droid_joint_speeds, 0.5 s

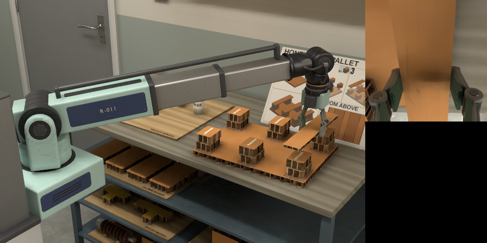R joints 39 96 181 181 0 -97 -42, 686 -509 125, 0 1 -100, 5 -100 -1, 54. Torso joints 622. Camera -731 -1151 843, 70 58 -41, 63 -78 -2

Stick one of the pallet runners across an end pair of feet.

[0.00, -0.03, -0.003, -0.003, 0.00, 0.05, -0.02, 0.47, 0.000]
